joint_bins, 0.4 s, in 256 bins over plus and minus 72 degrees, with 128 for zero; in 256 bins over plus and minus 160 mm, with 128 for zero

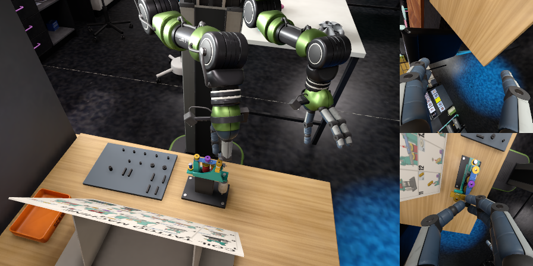R joints -39 24 80 -13 -69 -160, 547 138 1054, -4 -2 -100, -94 -34 5, 1, tips 0 -11 145, 12 6 145, -12 8 146. L joints 29 -16 118 0 -97 0, 413 404 1008, 61 33 -72, -63 -34 -69, 126, tips 0 75 145, 12 -74 147, -12 -74 147. Torso joints 816. Base. Camera 952 165 1533, -68 -13 -72, -20 98 1

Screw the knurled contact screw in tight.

123 140 108 95 90 214 0 128 128 128 128 129 129 128 129 129 128 128 128 128 128 128 255 128 128 128 128 128 128 128 128 128 128 128 128 128
